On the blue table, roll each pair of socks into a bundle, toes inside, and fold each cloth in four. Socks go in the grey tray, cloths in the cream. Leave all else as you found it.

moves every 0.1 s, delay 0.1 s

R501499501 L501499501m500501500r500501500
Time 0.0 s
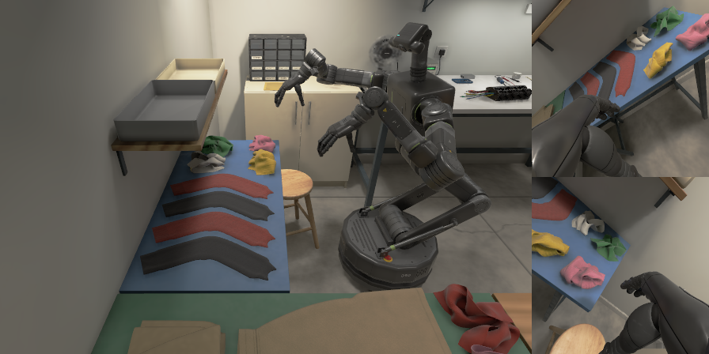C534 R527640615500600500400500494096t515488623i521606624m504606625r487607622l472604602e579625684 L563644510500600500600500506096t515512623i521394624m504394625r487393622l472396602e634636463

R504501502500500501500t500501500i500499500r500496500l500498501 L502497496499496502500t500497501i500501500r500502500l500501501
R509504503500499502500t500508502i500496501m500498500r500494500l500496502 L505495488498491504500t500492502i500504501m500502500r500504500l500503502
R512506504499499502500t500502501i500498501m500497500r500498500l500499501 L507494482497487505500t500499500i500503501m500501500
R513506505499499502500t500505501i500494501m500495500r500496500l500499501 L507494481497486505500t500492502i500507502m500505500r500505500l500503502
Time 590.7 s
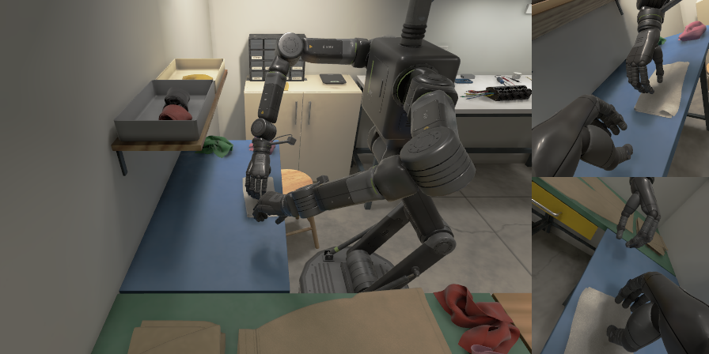C534 R497672482499600490488490401035t515522624i521572625m504573625r487573622l472575609e520569559 L504663439494596528576523439022t515472625i521435625m504434626r487434622l472432609e575576376

R496503481506485500500e505512469 L494494491499506497500e496500502
R498502489504491500500e503510480 L496496495500504498500
hold
hold
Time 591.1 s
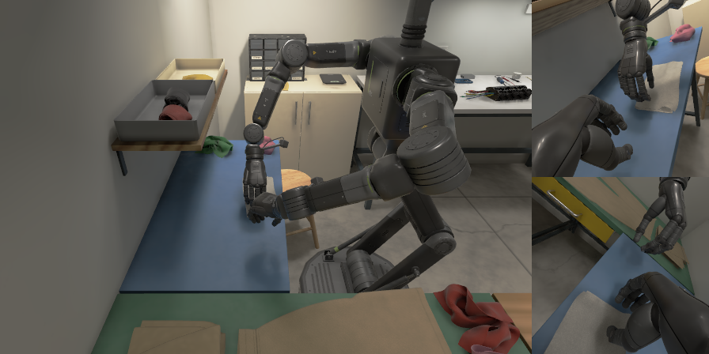C534 R495673476501600498506498400036t515521624i521573625m504573625r487573622l472575609e522572546 L502661436499596528572520434022t515472625i521435625m504434626r487434622l472432609e574575376

hold
hold
hold
L501498501
hold
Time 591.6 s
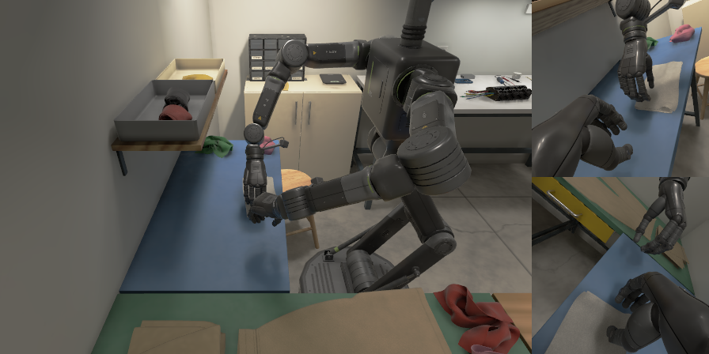C534 R495674476501600498505498400036t515521624i521573625m504573625r487573622l472575609e522572547 L502661436499596528572520433022t515472625i521435625m504434626r487434622l472432609e574575376

hold
hold
R502506503
R503514504e499516504
R502518503e500521506
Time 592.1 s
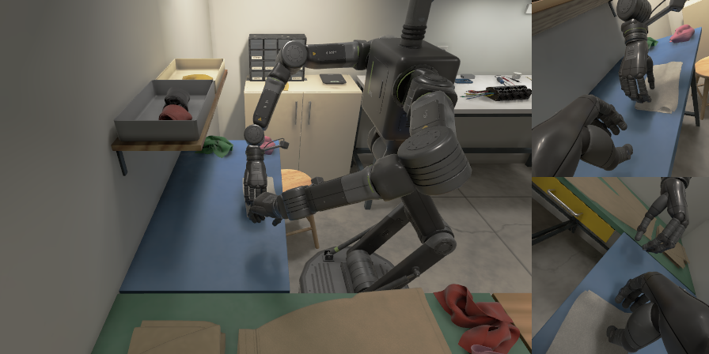C534 R495676476501600498506498400036t515521624i521573625m504573625r487573622l472575609e522573547 L502661436499596528572520433022t515472625i521435625m504434626r487434622l472432609e574575376

R501517502e500523504
R501512501
R501506501
R501502501
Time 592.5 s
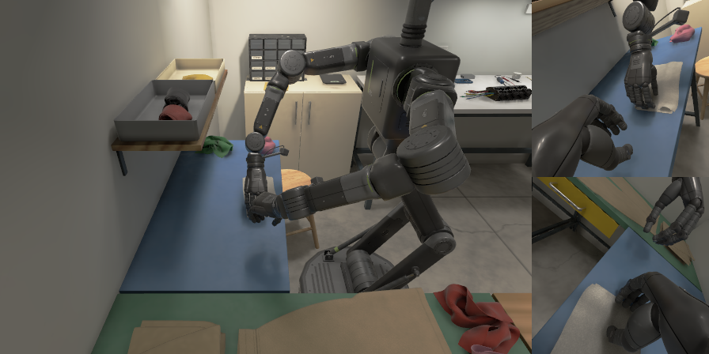C534 R495682477501600498505497400036t515521624i521573625m504573625r487573622l472575609e521581549 L502661436499596528572520433022t515472625i521435625m504434626r487434622l472432609e574575376

R502502501e500506502
R501502501t501499500
Rt501502500i500498500m500498500r500498500l500498500
R501502502t501503500i500499500m500499500r500495500l500495500
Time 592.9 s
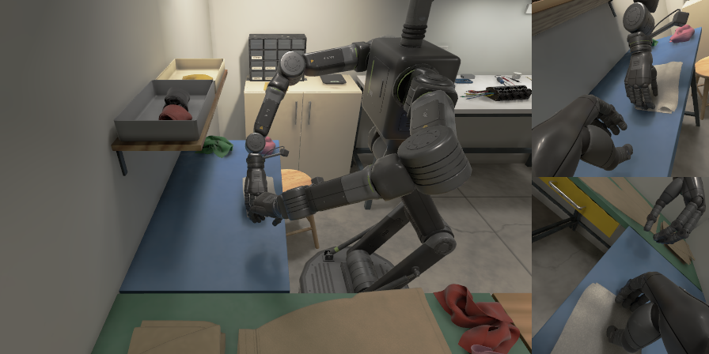C534 R495683477500600498505498400036t515521624i521573625m504573625r487573622l472575609e521582550 L502661436499596528572520434022t515472625i521435625m504434626r487434622l472432609e574575376

R502502503t501509499i500496500m500498500
R502502503t501514497i500494499m500497499
R502502503t501513497i500494499r500498500l500498500e500506506
R502501504t500510498i499494499m500496500r500497500l500497500
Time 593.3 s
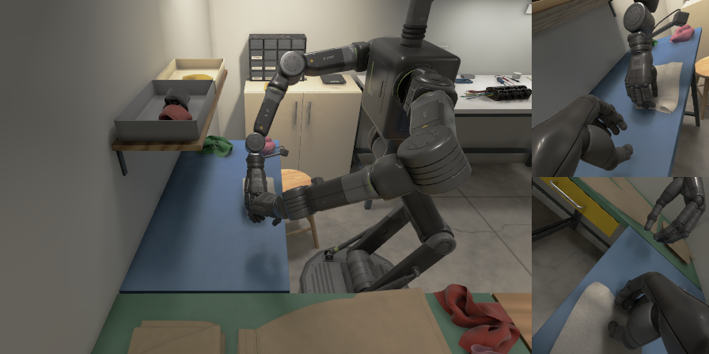C534 R495683477500600498505498400023t516531622i521569625m504570624r487568622l472571609e521582550 L502661436499596528572520433022t515472625i521435625m504434626r487434622l472432609e574575376

Rm500497500
R501501504t500504500i500496500m500497500r500497500l500497500
R501501504t500503500i500496500m500497500r500497500l500497500e500504504
R501500504t500503500m500497500r500497500l500497500e500505506
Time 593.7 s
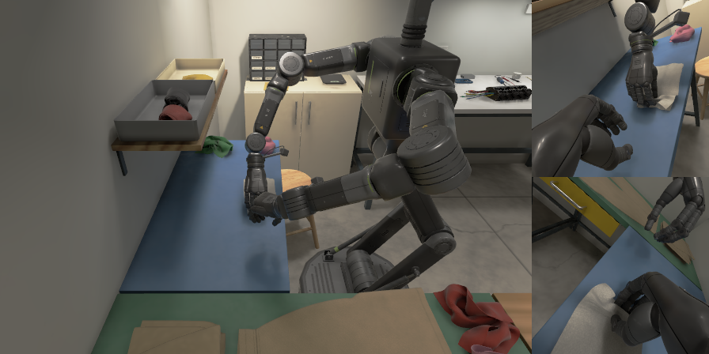C534 R495683478501600497505497400012t516538621i521564624m504567624r487565622l472567609e521584552 L502661436499596528572520433022t515472625i521435625m504434626r487434622l472432609e574575376

R501501504t500503499i500496499m500497500r500497500l501497500
R501501505t500504499i500496499m500497500r500497500l501497500
R501500505m500497500r500497500l500497500
R501500504e500504504
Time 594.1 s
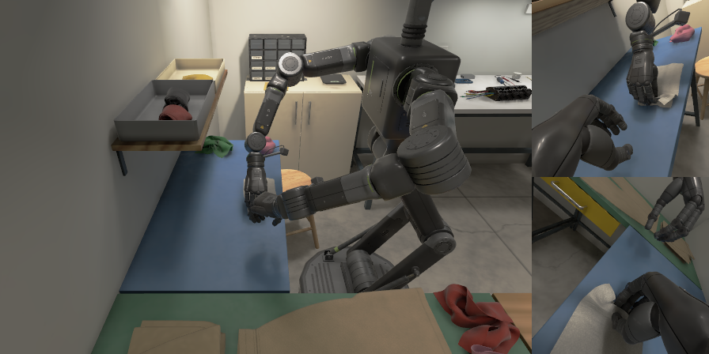C534 R495683479501600497505497400005t516541621i521560624m504563624r487561622l473563609e521585555 L502661436499596528572520433022t515472625i521435625m504434626r487434622l472432609e574575376

R501500503t500502500i500497500m500498500r500498500l500498500
R501500504
R501500504t500503499m500498500r500498500l500498500
R501501504i500496499m500498500e500504504
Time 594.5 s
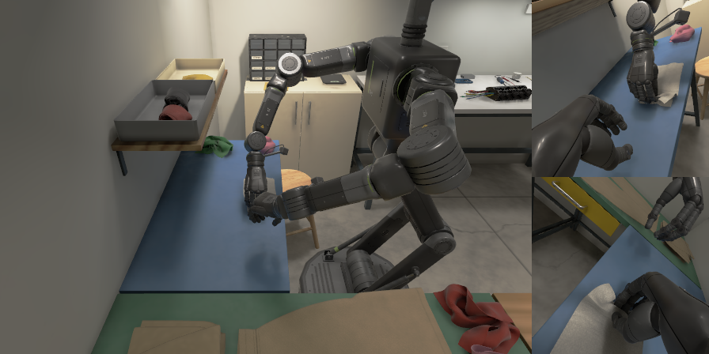C534 R495683480501600497505497400003t516542621i521559624m504561624r487559622l472561609e521585556 L502661436499596528572520433022t515472625i521435625m504434626r487434622l472432609e574575376

R501501504t500504499r500498500l500498500e500505504
Rm500498500e500504501
hold
Rt500504499i500496499m500498500r500499500l500499500 L501499501
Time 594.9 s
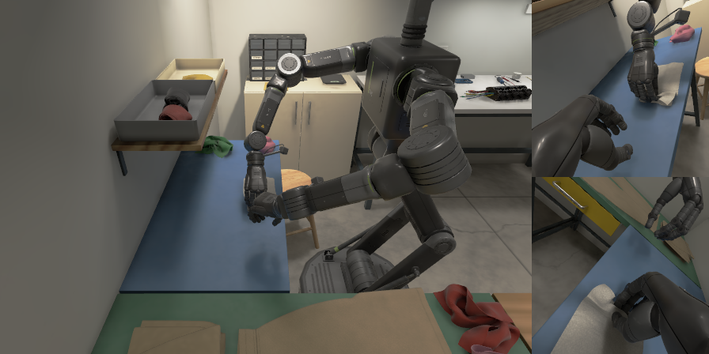C534 R495683481501600497505497400002t516542621i521559624m504560624r487557622l472559609e521586558 L502661436499596528572520433022t515472625i521435625m504434626r487434622l472432609e574575376

hold
hold
R501494503t500505499i500495499m500498500r500499500
R501487505499500500500e498494509
R500482505m500497499r500499500l500499500e498494513
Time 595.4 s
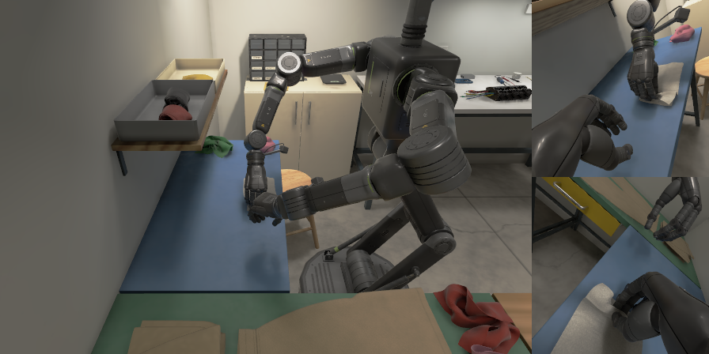C534 R495682481501600497505497400001t516542622i521558624m504559624r487556622l472558609e521585559 L502661436499596528572520433022t515472625i521435625m504434626r487434622l472432609e574575376

R501481504499500500500t500506498i499495499r500498500l500498500e499493513
R501481504499500500500t500507498m500496499e499490510
R501483504499500500500e499489507
R501489502499500500500i500494498r500499500l500499500e500493505
